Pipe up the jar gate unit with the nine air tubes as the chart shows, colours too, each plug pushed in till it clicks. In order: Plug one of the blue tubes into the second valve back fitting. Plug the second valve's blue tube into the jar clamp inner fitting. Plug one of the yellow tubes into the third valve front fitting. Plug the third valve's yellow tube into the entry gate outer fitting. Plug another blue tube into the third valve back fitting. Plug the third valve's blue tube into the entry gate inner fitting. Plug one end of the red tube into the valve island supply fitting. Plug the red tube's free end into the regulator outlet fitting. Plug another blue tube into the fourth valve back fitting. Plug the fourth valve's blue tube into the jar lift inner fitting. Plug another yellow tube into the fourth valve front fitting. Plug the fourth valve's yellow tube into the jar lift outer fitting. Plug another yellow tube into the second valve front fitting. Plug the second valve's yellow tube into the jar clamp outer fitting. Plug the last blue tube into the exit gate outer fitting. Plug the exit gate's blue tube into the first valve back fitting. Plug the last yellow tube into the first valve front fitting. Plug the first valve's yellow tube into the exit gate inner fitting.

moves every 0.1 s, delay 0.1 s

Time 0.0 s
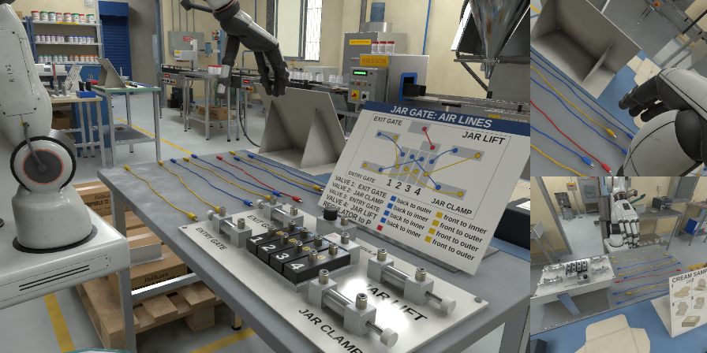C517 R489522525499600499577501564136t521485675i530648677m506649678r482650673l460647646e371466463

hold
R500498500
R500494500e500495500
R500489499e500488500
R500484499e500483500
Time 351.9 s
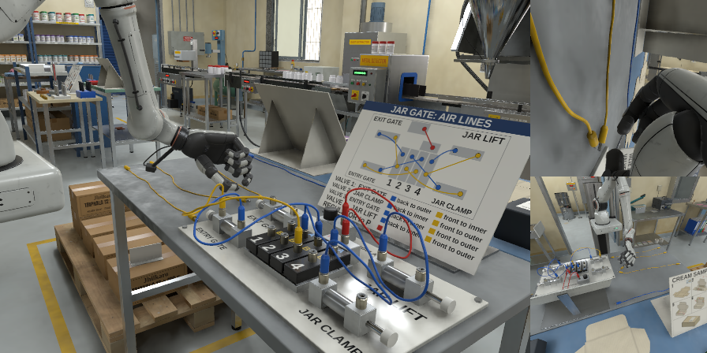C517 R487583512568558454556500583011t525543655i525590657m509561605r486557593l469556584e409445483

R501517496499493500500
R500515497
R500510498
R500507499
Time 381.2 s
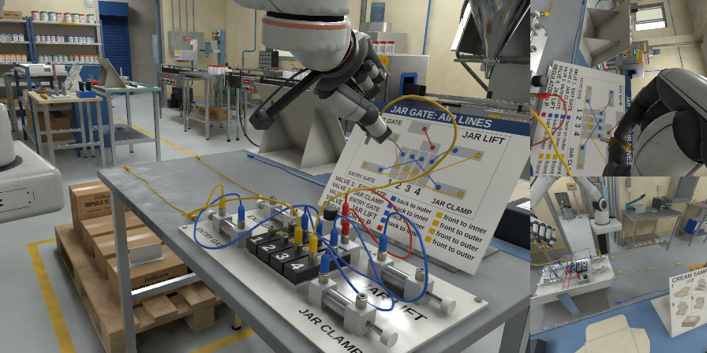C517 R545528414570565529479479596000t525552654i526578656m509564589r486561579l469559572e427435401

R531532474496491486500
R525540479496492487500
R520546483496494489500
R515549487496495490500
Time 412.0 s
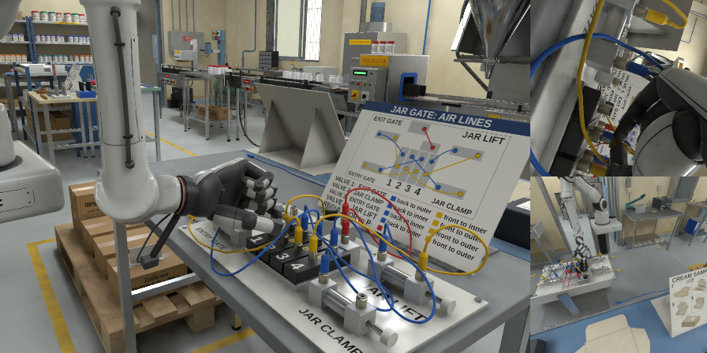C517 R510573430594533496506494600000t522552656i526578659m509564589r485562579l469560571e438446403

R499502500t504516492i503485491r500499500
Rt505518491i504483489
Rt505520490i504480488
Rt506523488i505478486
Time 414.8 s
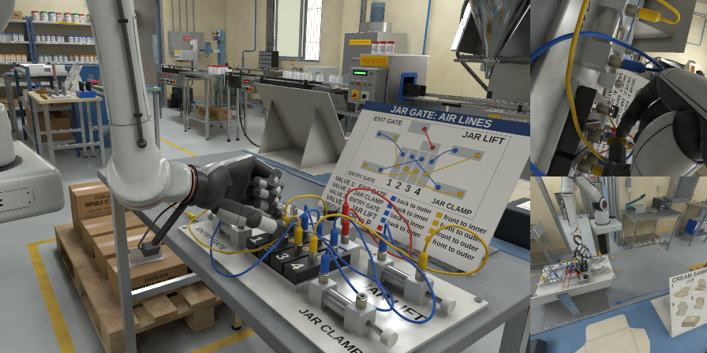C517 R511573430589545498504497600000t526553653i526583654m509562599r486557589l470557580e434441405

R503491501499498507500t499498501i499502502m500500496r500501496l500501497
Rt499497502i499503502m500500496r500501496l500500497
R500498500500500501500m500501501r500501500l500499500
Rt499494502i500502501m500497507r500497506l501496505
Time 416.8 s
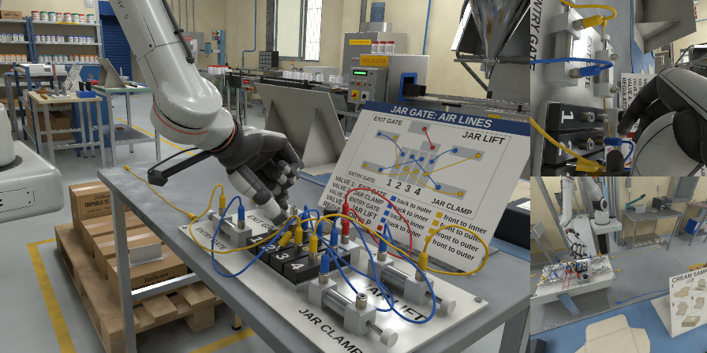C517 R509569431559581497511496599012t524542655i525590656m509562606r486557594l470555584e420428412

R496498501502504517500t500501500
R496498501502504517500
R495499501502503517500
R495500501502503517500
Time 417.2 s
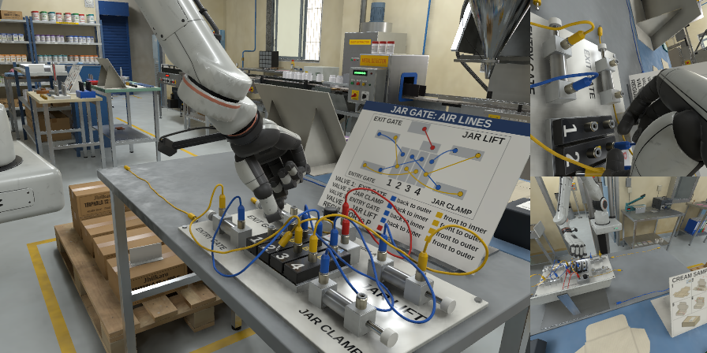C517 R506569431536593497517497599011t524544655i525590656m509562606r486557594l470555584e420427414

R496500501502504517500
R496501501501503515500
R497500501500502509500
R498500501500501504500
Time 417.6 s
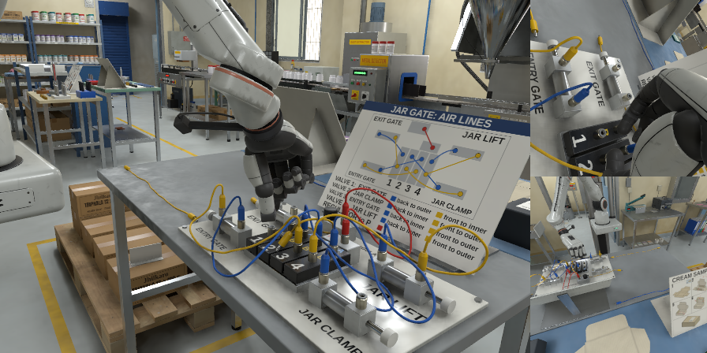C517 R504570431514599498521499598011t524544655i525590656m509562606r486557594l470555584e424430414

hold
R499499500
hold
R496497501
R491496502
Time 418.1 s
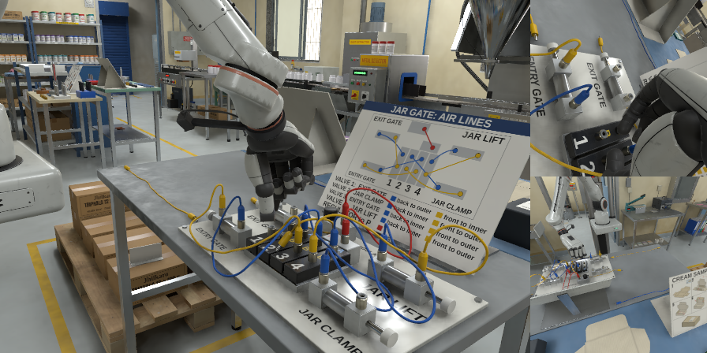C517 R503570432512599498522500598011t524544655i525590656m509562606r486557594l470555584e424430414

R483491503
R476485504500501499500
R473472507499506498500
R475463513498511498500
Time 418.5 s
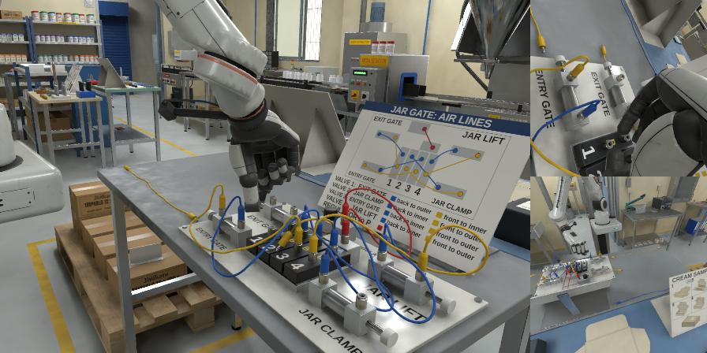C517 R496565433513599497524500597011t524544655i525590656m509562606r486557594l470555584e418426415

R483468528499512499500
R493481543499511500500
R500491552500512502500
R502496554501513502500
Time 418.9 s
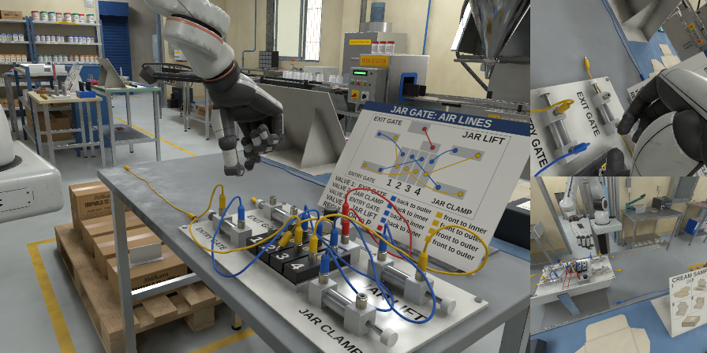C517 R490554447514599492541502591011t524544655i525590656m509562606r486557594l470555584e400417422

R502499553502514502500
R503500553503515501500
R503500552503517500500
R503501552504518500500
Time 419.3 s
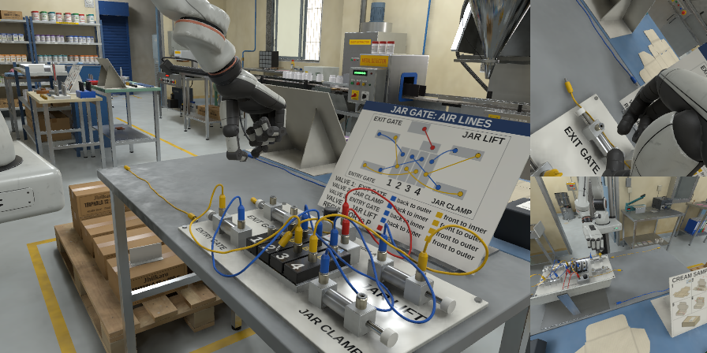C517 R492554470508599491561502579011t524544655i525590656m509562606r486557594l470555584e398417429

R503503550505517500500
R502505547505516500500
R502504535503512499500
R501503522502507500500
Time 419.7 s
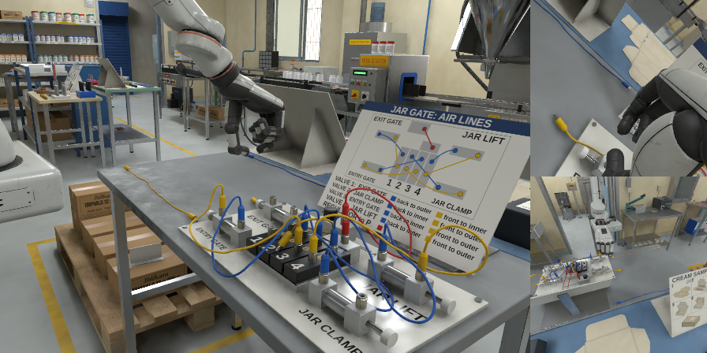C517 R493557491506600494579499561011t524544655i525590656m509562606r486557594l470555584e401418438

R501502515502505500500
R501502514501505500500
R501504514501505500500
R501504514502505500500
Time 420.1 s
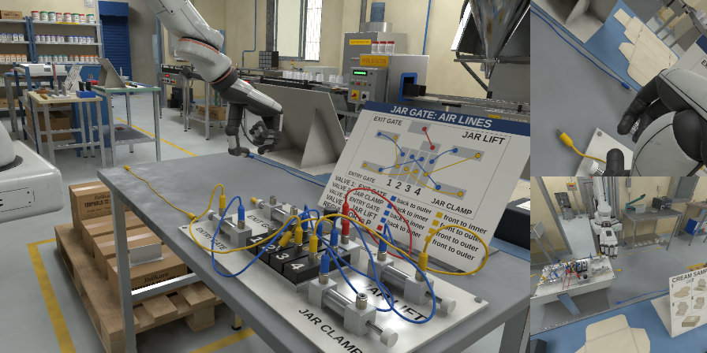C517 R493560498505600495584499554011t524544655i525590656m509562606r486557594l470555584e404420442

R500508516502506500500
R498520525501510500500
R498532533501513500500
R497539533501513501500
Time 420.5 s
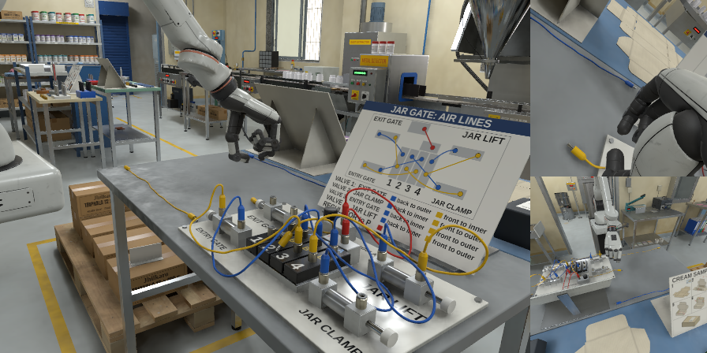C517 R493567507503600496590499543011t524544655i525590656m509562606r486557594l470555584e408424449

R496541528500512501500
R497533521500508500500
R497522515500503499500
R498510507500501499500
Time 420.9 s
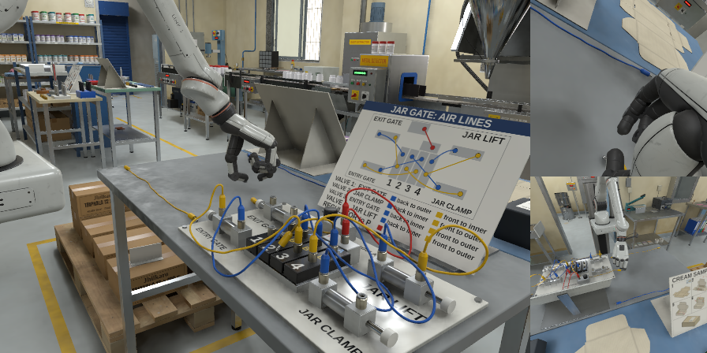C517 R493583518501600496596501529011t524544655i525590656m509562606r486557594l470555584e416434464

hold
R500499499
hold
R501501497500498500500
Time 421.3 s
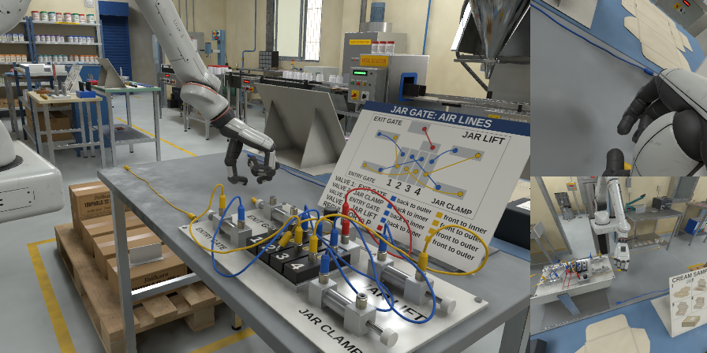C517 R492585519501600495596500528011t524544655i525590656m509562606r486557594l470555584e417437466

R503504489500495500500
R504508481500492500500
R505510478500491500500
R504511480500492500500
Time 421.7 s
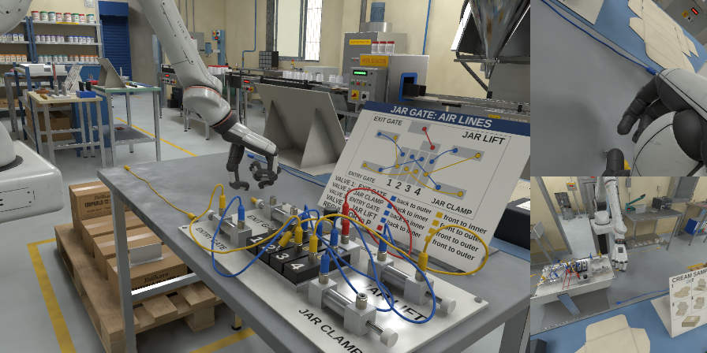C517 R494588514502600495593500537011t524544655i525590656m509562606r486557594l470555584e419437464

R503512486500495500500
R501512491
R500510496
R500507499
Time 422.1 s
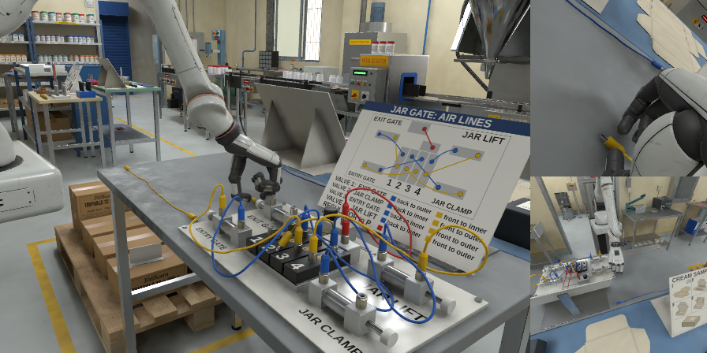C517 R495593509502600495590501543011t524544655i525590656m509562606r486557594l470555584e423439462

R500504500
R499502499
hold
R499501499i500500501
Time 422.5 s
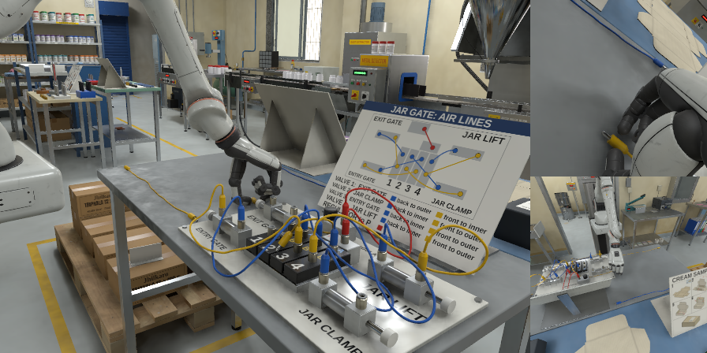C517 R495595509502600495591500542011t524544655i525590656m509562606r486557594l470555584e424440463

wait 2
Rt500504500i500497501
Rt500505500i500496501
Ri500496501
R498501499t500503500i501495501
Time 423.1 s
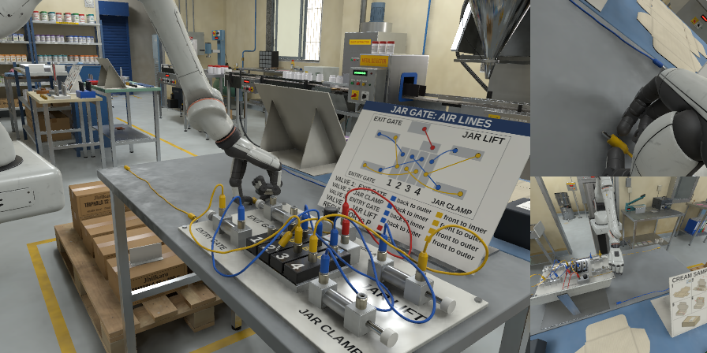C517 R495595509502600495591500542006t524547655i525587656m509562606r486557594l470555584e424440463

Rt500502500
Rt500503499i501495500
Rt500499499i500499500
Rt501508496i501492496m500500497r500501498l501501498
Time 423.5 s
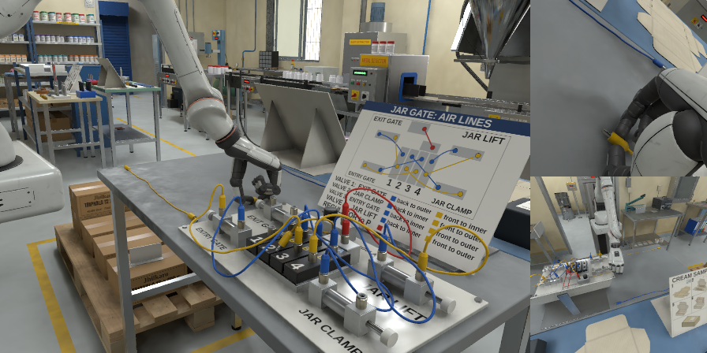C517 R495595509502600495591500542001t525550655i526582657m509562606r486557594l470555584e424440463

Rt502517492i503484491m500499495r500500496l501501496
Rt503522489i504480488r500500496
R499498499m500500495r500500496l501501496
R499493499t504521490i504480489m500500495r500500496l501501497
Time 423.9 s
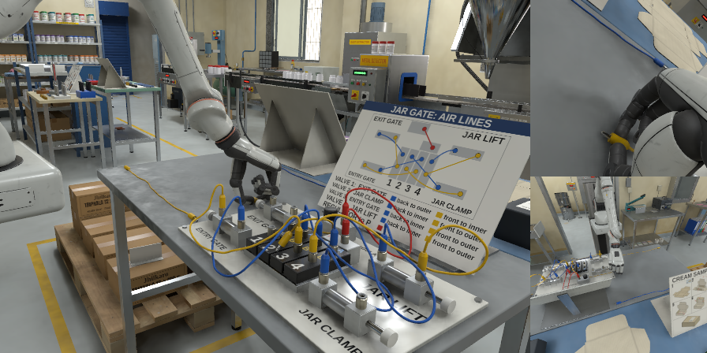C517 R495595509502600495591500542000t524552653i527580655m509561601r486557590l470556581e424440463

R500485499i504480489m500500496r499500496l500501497
R500473498501501498500m500500496r499501496l500501497
R500463497503502496500m500500496r500501496l500501497
R501459496503502495500t504521489m500500496r500501496l500501497
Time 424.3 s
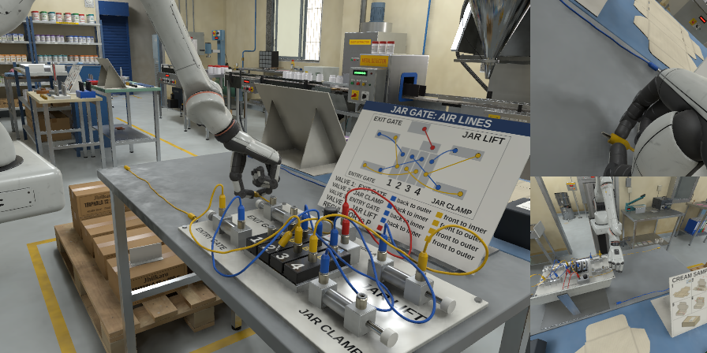C517 R495589508503600495591499542000t524552654i526579656m509561596r486557585l470558577e421436461

R501459495503502495500m500501496r500501497l500501497
R502459494503502495500
R502459493503503495500m500502498r499502498l500501498
R502459493503503495500
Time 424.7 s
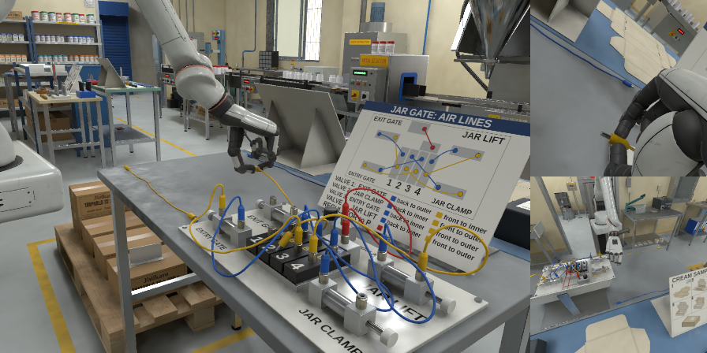C517 R496571507512599500592489539000t524552653i527579656m509562590r486558581l469559573e411427453

R502459494504503495500
R502459493504504494500r500502499
R502459493503504494500
R501459493503504495500
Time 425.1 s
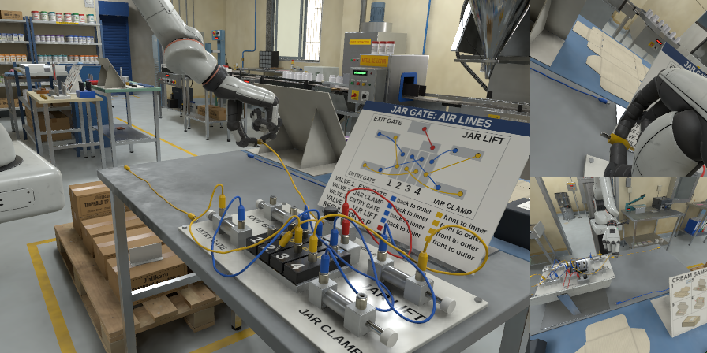C517 R497552505521598506592479533000t524552653i527579656m509564589r486560580l469560572e400419445

R502459493504504494500
R501459494504504494500
R499459497504503494500
R495460502505502494500
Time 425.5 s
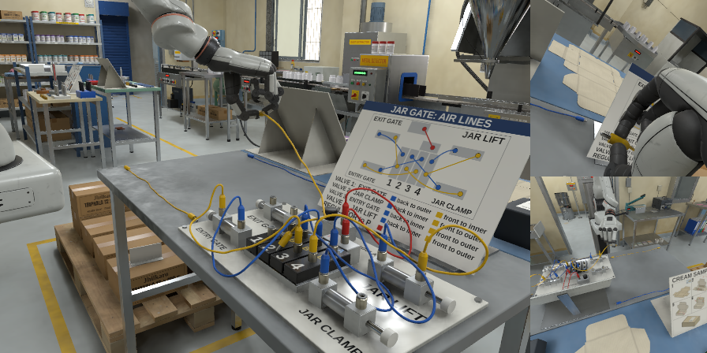C517 R499534503530595510591469526000t524552653i527579656m509564589r486561579l469560572e389415437

R491463508504501495500
R485469516503499496500
R480476523503497498500
R476485528502496499500
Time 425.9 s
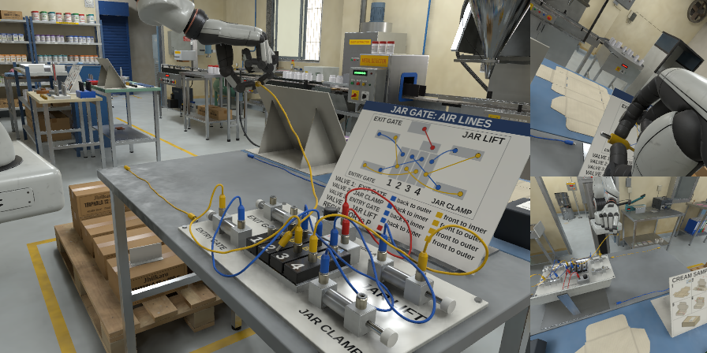C517 R495518507538591515589459522000t523552653i527579656m509564589r486561579l469560572e379413430

R475491530502495500500
R474496532501495501500
R474498532500495501500
R474499532500495501500
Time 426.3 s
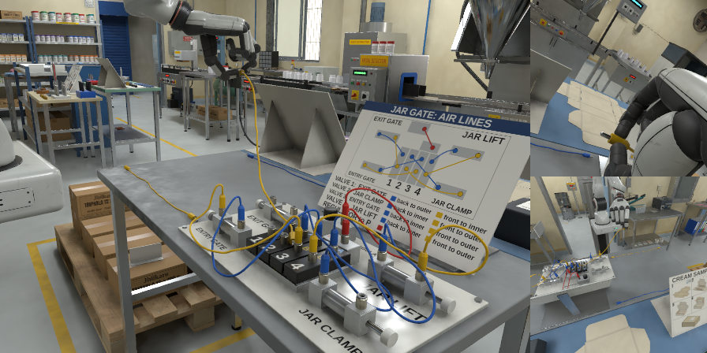C517 R485513520538591519587458526000t523552653i527579656m509564589r486561579l469560572e376413429

R475498531501496502500
R475499531501496502500
R474499532500495502500t506521490
R474499531500495502500
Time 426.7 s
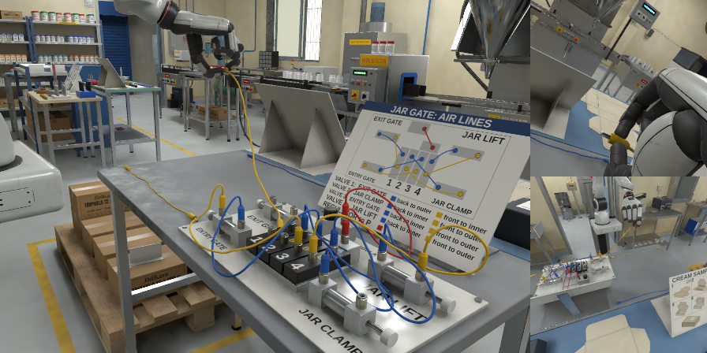C517 R474513535535591522586459531000t523552653i527579656m509564589r486561579l469560572e377413432

R474498531500496502500
R474499531500497503500
R475499531500497503500
R475500530500496503500
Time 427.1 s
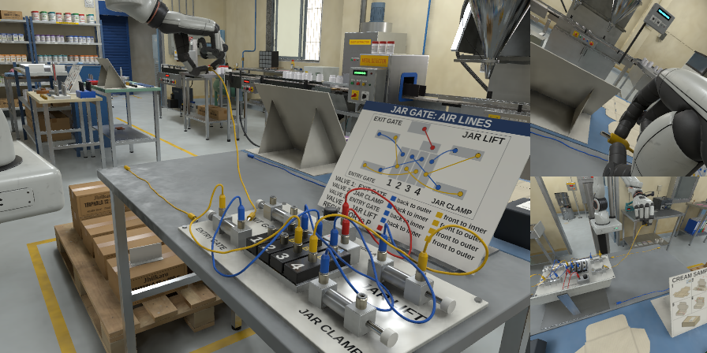C517 R462513550531592523585462536000t524552654i527579656m509564589r486561579l469560572e378414438

R474502531500497503500
R475507530499497503500
R475511530498497503500
R477515529498498503500
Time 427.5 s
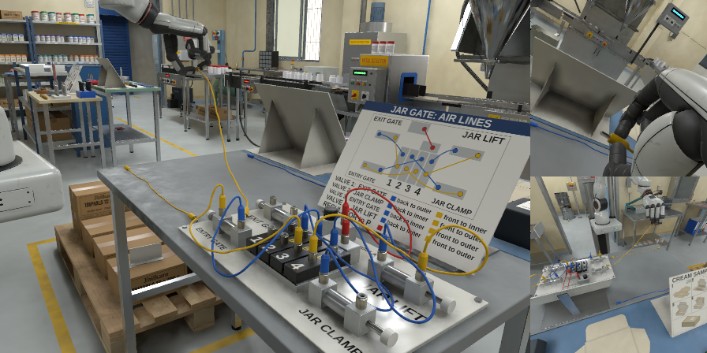C517 R451515564527594523585466540000t524552654i527579656m509564589r486561579l469560572e379415446

R478518527498498504500
R479523524497499504500
R481525522496499504500
R482528521496499504500
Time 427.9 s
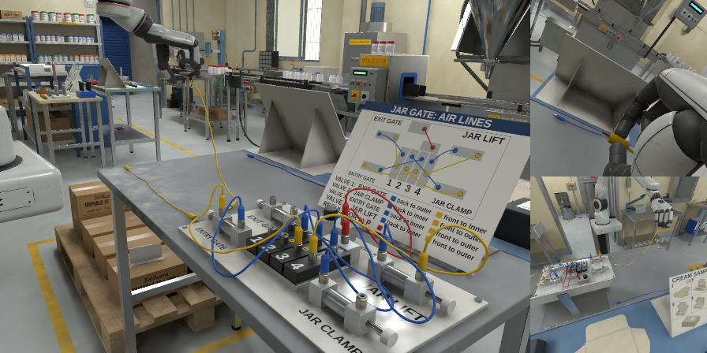C517 R441524576521596518586472543000t524552654i527579656m509564589r486561579l469560572e380420458

R483530520496500504500
R483531519496500503500
R484530519496500503500
R483531519496500504500
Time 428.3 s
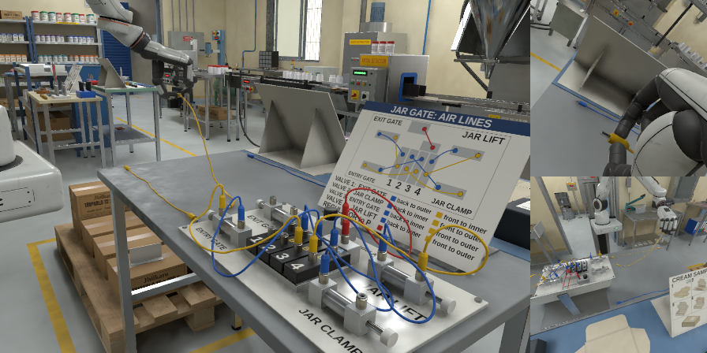C517 R433537586516598511587481545000t524552654i527579656m509564589r486561579l469560572e381427472

R484531518496500504500
R484530518497500503500
R483531519497500503500
R484531518498500503500
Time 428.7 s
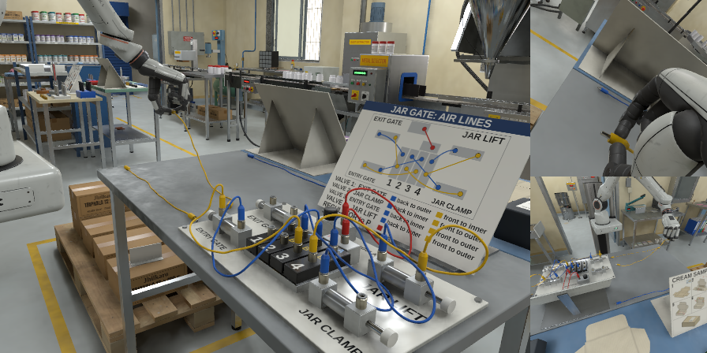C517 R426552594511599504588489546000t524552654i527579656m509564589r486561579l469560572e380436485

R484531518498499503500
R484531518498499502500
R484532518499500502500
R485533516499500503500
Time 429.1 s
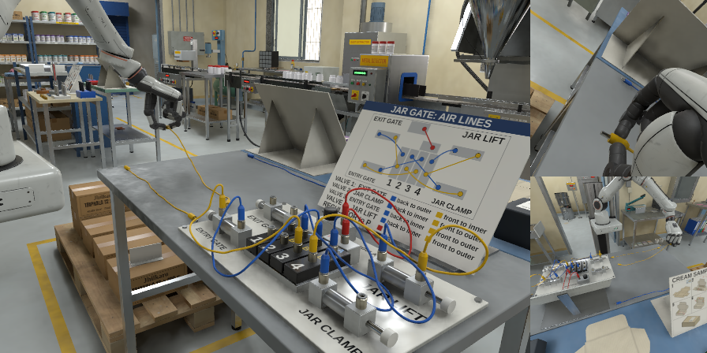C517 R419566603507600499588495546000t524552654i527579656m509564589r486561579l469560572e379448496

R487533515499499503500
R490533512499500502500
R492532509
R495527505500500501500
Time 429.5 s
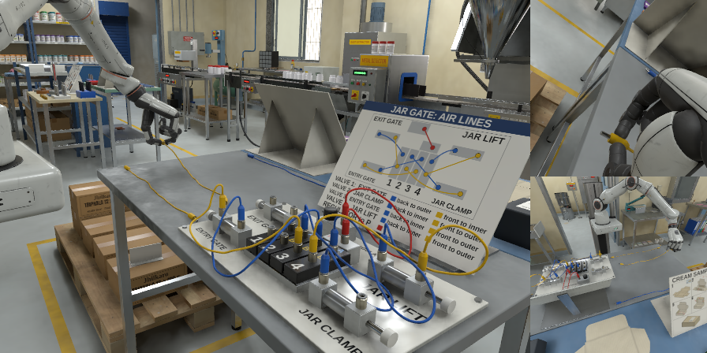C517 R413582610503600496589499546000t524552654i527579656m509564589r486561579l469560572e378462504

R498519501
R500511499
R500507499
hold
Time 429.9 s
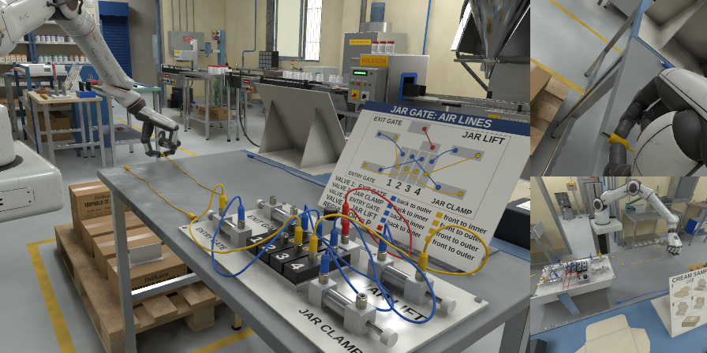C517 R412591611502600495589501546000t524552654i527579656m509564589r486561579l469560572e378470508

hold
hold
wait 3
R500498498
R500498497
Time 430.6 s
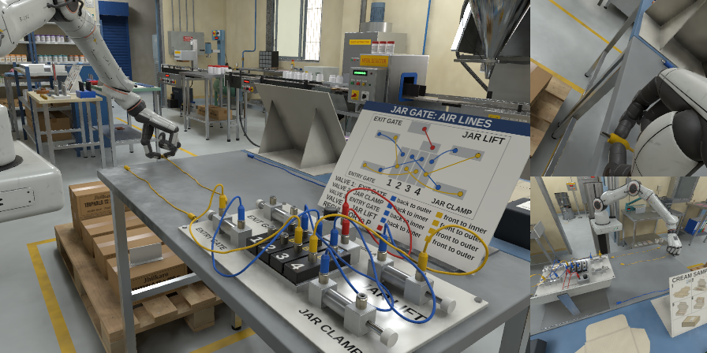C517 R412592611502600496589500546000t524552654i527579656m509564589r486561579l469560572e378470508

hold
hold
hold
R500498499t505519491i503482489
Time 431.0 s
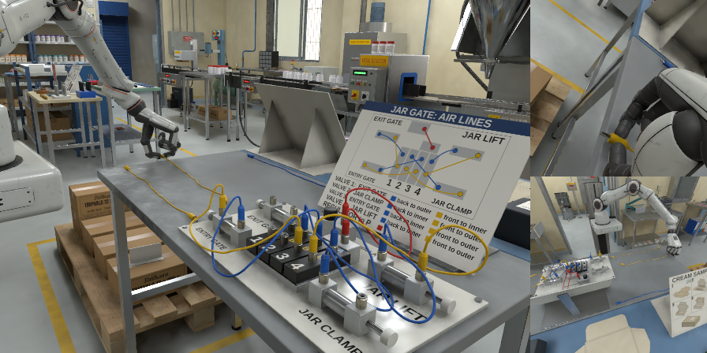C517 R412592611502600496589500546000t524552654i527579656m509564589r486561579l469560572e378470508

Rt502509496i501491495
R500497499t500499500i499500500
R500496499i499501500
R500495498t500499500i500501500
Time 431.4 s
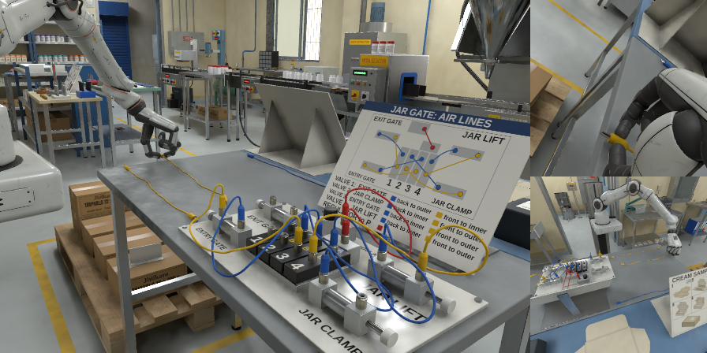C517 R412592611502600496589500546001t524550654i526581656m509564589r486561579l469560572e378470508

R500492498t500499499i500501499
R500481499t500497499i500503499
R500468498501499501500t500492501i499508500m500498507r500498506l501498505
R501455498502496504500t500494501m500497510r500498505l500498504
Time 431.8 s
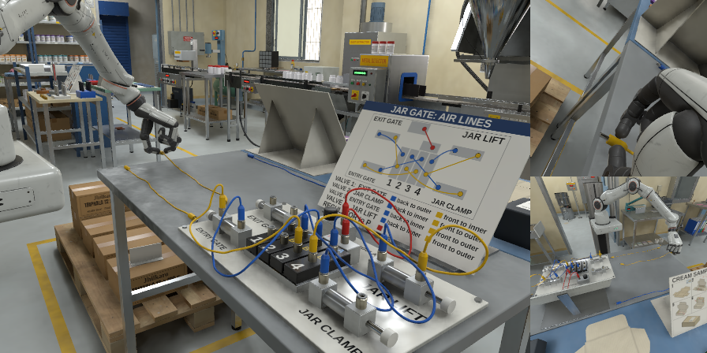C517 R412586611502600496589500547005t524548653i526584656m509564590r486561579l469560572e378467506

R502449497503492508500t500497501m500498510r500497509l501497508
R504446495505490510500m499500508r500500506l500499505
R507447490506489511500m499501506r500500505l500500504
R515451480507489511500r500500503l500500502
